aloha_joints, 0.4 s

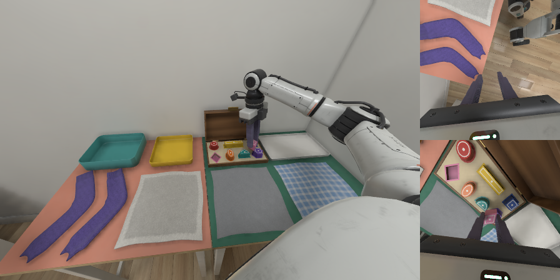R joints 72 62 -62 83 80 -111 5, 450 -447 872, -17 -5 -98, 22 -98 1, 31. L joints 95 65 -82 115 98 -101 -39, 400 300 934, 0 0 -100, -100 0 0, 44. Torso joints 293. Base. Head -31 39. Camera 143 -44 1273, 66 -40 -64, -51 -86 0
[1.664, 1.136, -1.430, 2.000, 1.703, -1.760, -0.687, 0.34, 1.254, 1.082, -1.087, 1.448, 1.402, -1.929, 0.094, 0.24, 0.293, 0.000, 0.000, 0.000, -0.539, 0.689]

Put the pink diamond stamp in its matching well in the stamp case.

[1.666, 1.136, -1.428, 1.999, 1.706, -1.762, -0.687, 0.34, 1.437, 0.841, -1.323, 1.362, 1.503, -1.868, 0.306, 0.00, 0.292, 0.000, 0.000, 0.000, -0.539, 0.689]
